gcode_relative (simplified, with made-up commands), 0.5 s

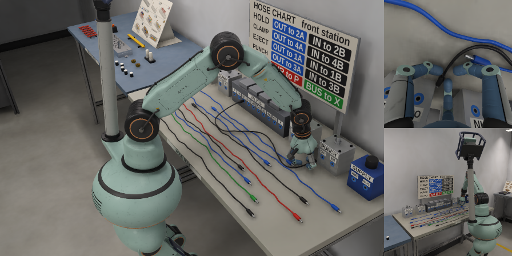R 511 -259 2, 18 -2 -98, 20 98 1, 23, tips 0 -19 132, 17 10 132, -17 10 132. Base. Camera -385 -1133 1004, 36 75 -56, 88 -48 -7

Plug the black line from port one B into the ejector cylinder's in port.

G91 G1 X3.8 Y-2.7 Z-2.1 A0.4 B0.0 C-0.3 S5.2
M100 (thumb) 0.0 6.9 0.0
M100 (index) -6.9 -4.1 -0.5
M100 (middle) 6.1 -3.9 0.1
